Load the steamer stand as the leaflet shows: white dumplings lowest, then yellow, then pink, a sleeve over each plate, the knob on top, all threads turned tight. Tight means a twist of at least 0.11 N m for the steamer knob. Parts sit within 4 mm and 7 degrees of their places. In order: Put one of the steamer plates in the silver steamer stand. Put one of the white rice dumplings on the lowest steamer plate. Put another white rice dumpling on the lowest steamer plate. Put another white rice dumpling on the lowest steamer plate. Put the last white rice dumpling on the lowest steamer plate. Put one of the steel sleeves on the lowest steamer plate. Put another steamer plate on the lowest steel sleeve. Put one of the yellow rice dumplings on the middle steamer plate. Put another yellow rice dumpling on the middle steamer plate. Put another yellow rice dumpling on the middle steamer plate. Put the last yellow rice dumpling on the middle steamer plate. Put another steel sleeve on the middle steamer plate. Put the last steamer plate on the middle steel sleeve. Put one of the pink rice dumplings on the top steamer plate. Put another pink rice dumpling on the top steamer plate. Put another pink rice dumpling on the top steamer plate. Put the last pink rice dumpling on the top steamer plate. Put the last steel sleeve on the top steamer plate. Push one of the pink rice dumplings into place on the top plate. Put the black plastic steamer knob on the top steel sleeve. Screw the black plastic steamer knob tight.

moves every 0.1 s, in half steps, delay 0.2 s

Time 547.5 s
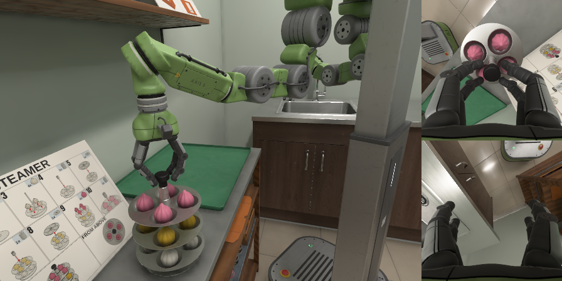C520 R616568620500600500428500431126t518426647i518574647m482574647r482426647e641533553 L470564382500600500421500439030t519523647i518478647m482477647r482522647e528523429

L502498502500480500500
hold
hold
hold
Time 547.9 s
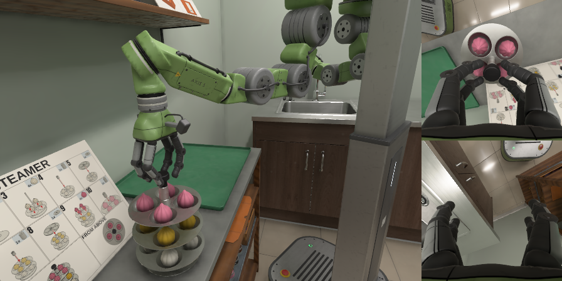C520 R616568620500600500428500431126t518426647i518574647m482574647r482426647e641533553 L470563382500600500442500419030t519523647i518478647m482477647r482522647e528523429

Lt500494500i500506500m500505500r500494500
hold
Lt500494500m500505500r500494500
Lt500494500i500506500m500505500r500494500
Lt500494500i500506500m500505500r500494500
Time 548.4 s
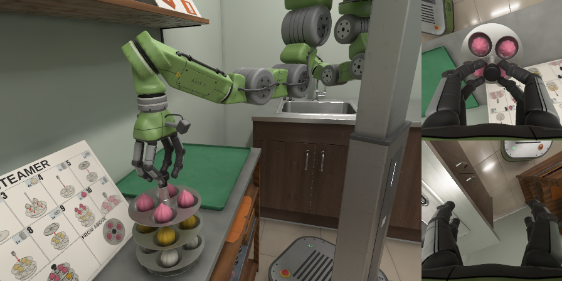C520 R616568620500600500428500431126t518426647i518574647m482574647r482426647e641533553 L470563382500600500441500419020t519518647i518482647m482481647r482518647e528523429

Lt500494500i500506500m500505500r500494500
Lt500499499i500502499m500505500r500499499
Lt500497499i500503499m500502500r500496499
Lt500491496i500512495m500510496r500487495
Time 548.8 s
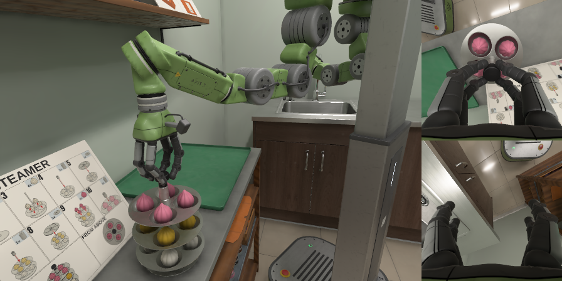C520 R616568620500600500428500431126t518426647i518574647m482574647r482426647e641533553 L470563382500600500441500419011t519513648i518486647m482485647r482514648e528523429

Lt500485494i500519492m500517492r500479491
L502498500500510500500t500485493i500519491m500518491r500479490
L502498500500530500500i500519491m500518492r500479490
L504498501500546500500t499489495i500518492m500516493r500481491
L504498501500554500500t499488494i500520490m500517491r500479490
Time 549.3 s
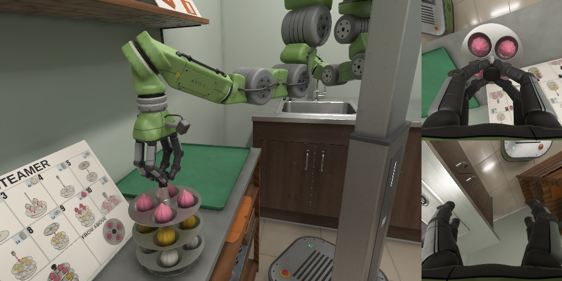C520 R616568620500600500428500431126t518426647i518574647m482574647r482426647e641533553 L470564382500600501433501425004t520508645i518489646m482489646r482512646e528523429

L502500500500544502500t498487494i500522489m500518491r500477489
L504498499500526502500t498488494i500521489r500478489
L504498499500514500500i500522490
L502498500500510500500i500520491m500515493r500479491
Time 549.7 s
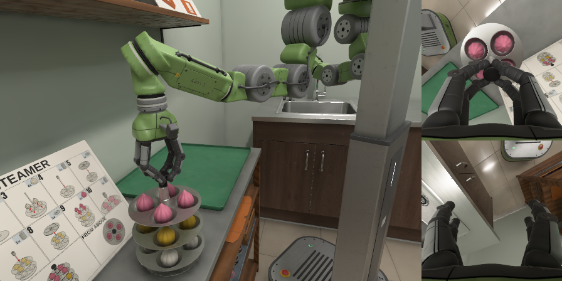C520 R616568620500600500428500431126t518426647i518574647m482574647r482426647e641533553 L470564382500600501415500448002t521506645i518489646m482491645r482511646e528521429

L502498500500510500500t498491496i500519492m500514494r500480492
L504498499500510500500i500519492m500513494r500481492
L504498499500508500500t497492496i500518492m500512494r500482492
Lt497494497i500516493m500510495r500484493
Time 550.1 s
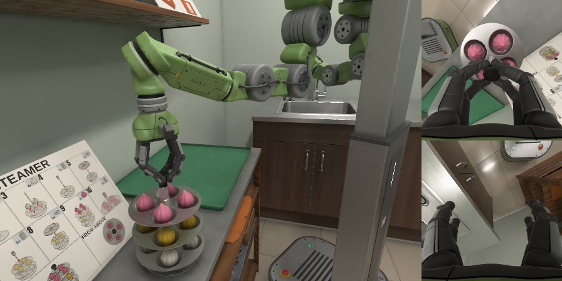C520 R616568620500600500428500431126t518426647i518574647m482574647r482426647e641533553 L470564383500600501411500454002t521506645i518489646m482492645r482511646e528521429

Lt497495498i500514494m500508496r500486494
Lt497496498i500513495m500507497r500487495
Lt497497499i500512496m500506498r500488496
Li500511496m500505498r500489496
Lt497498499i500510496m500504498r500490496
Lt497498499i500509497m500503499r500491497
Lt497499500i500507498m500501500r500493498
Lt497500500r500494498
Li500506498m500500499
L504500499500514502500t498501500i500505498m500499500r500495498
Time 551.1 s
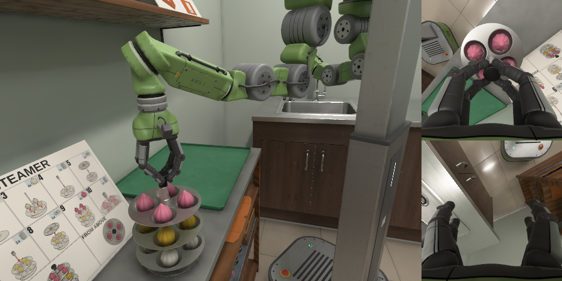C520 R616568620500600500428500431126t518426647i518574647m482574647r482426647e641533553 L470563383500600500410500456004t521507646i518488647m482491646r482512647e528521429

L502500500500534502500i500505499
L504500499500548500500i500505499r500496499
L504500499500554500500t497500500i500506498r500494498
L502500500500550500500m500499500
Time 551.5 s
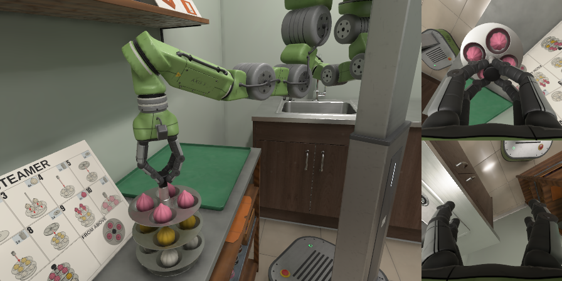C520 R616568620500600500428500431126t518426647i518574647m482574647r482426647e641533553 L470564383500600500402500480004t521507645i518487647m482492645r482513647e528520429

L502500500500538500500i500506498r500494498
L502500500500526502500t497501501
Li500506499m500497501r500495499
L502500500500504500500
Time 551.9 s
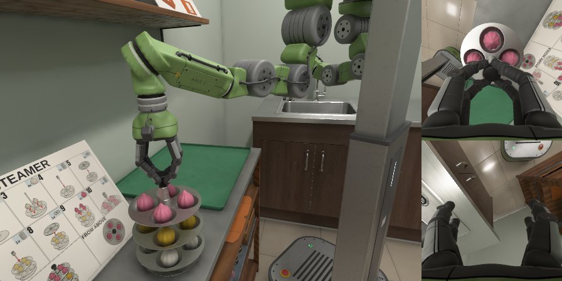C520 R616568620500600500428500431126t518426647i518574647m482574647r482426647e641533553 L470564383500600500400500503003t521505645i518487647m482493645r482513647e529518430

Lt497503501i500505498
hold
Li500505498
hold
Lt499505502i500504499m500495502r500497499
Lt499511502i500498499m500490502r500504499
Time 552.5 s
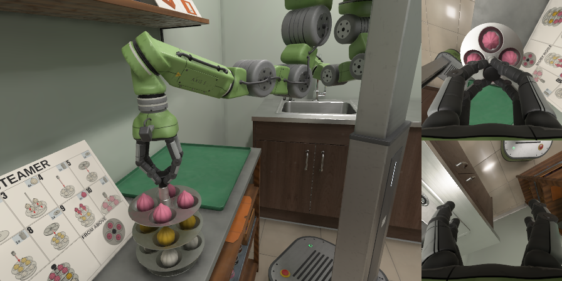C520 R616568620500600500428500431126t518426647i518574647m482574647r482426647e641533553 L470564383500600500400500504003t522505645i518486647m482493645r482512648e529518430

Lt498518502i500491499m500484502r500510499
Lt498519502i500489499m500482502r500512499
Lt498515500i500489500m500483501r500510500
Lt498506500i500494500m500493500
Lt498502500i500498500m500498500
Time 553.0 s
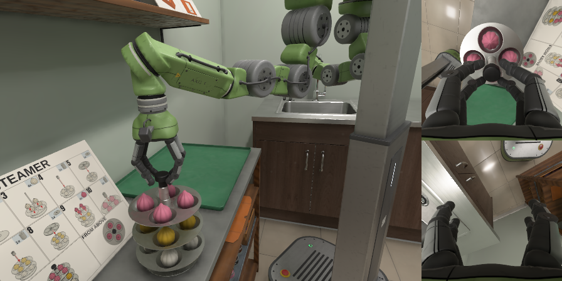C520 R616568620500600500428500431126t518426647i518574647m482574647r482426647e641533553 L470564382500600500400500505032t520524647i518477646m482477647r482523647e529518430

Lt499499500
L504486499
L502468500
L502464512500502500500
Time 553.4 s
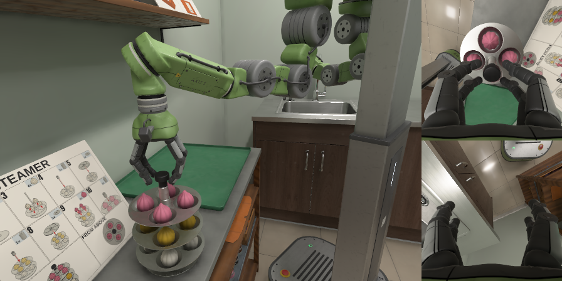C520 R616568620500600500428500431126t518426647i518574647m482574647r482426647e641533553 L470563382500600500400500505035t519525647i518474647m482475647r482525647e529518430

L502476530500506500500
L499488553500512500500
L497494574500516500500
L497498584500518500500
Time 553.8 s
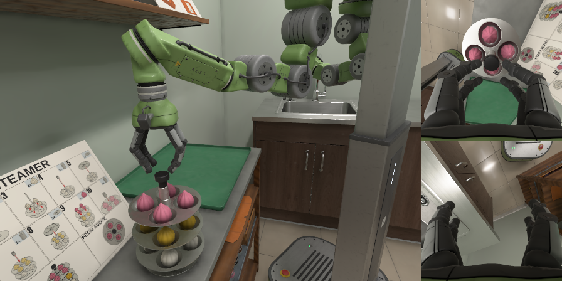C520 R616568620500600500428500431126t518426647i518574647m482574647r482426647e641533553 L470558391500600500401500511035t519525647i518474647m482475647r482525647e530515433

L495498587502518500500
L495498587502518500500
L497500584502516500500
L497498576502516500500
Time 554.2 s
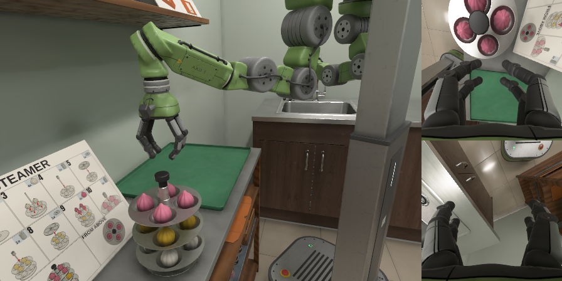C520 R616568620500600500428500431126t518426647i518574647m482574647r482426647e641533553 L468558408500600500403500523035t519525647i518474647m482475647r482525647e533517444

L499498566502514500500
L501498543500508500500
L502498518500504500500
hold
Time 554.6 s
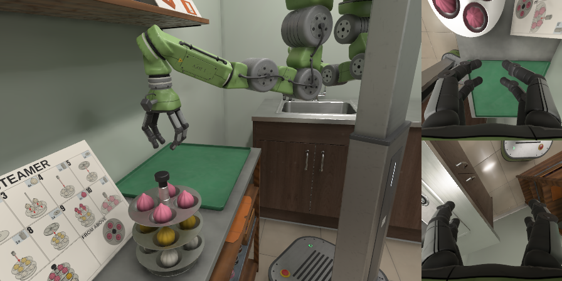C520 R616568620500600500428500431126t518426647i518574647m482574647r482426647e641533553 L467558422500600500406500533035t519525647i518474647m482475647r482525647e535518451

hold
hold
hold
hold
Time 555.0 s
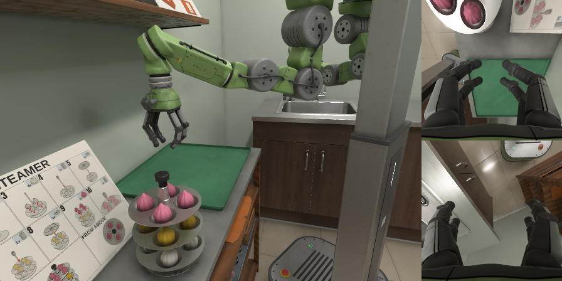C520 R616568620500600500428500431126t518426647i518574647m482574647r482426647e641533553 L467558422500600500406500533035t519525647i518474647m482475647r482525647e535518451

hold
hold
hold
hold
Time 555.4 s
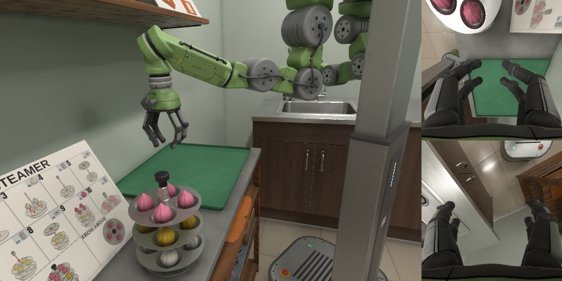C520 R616568620500600500428500431126t518426647i518574647m482574647r482426647e641533553 L467558422500600500406500533035t519525647i518474647m482475647r482525647e535518451

hold
hold
hold
hold
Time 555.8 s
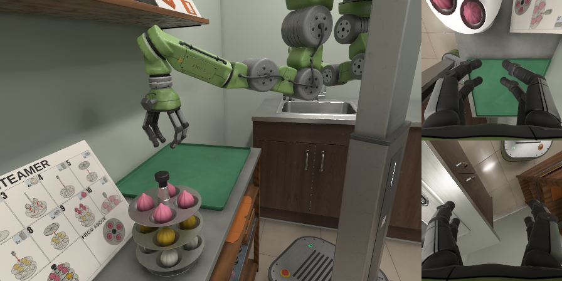C520 R616568620500600500428500431126t518426647i518574647m482574647r482426647e641533553 L467558422500600500406500533035t519525647i518474647m482475647r482525647e535518451

done
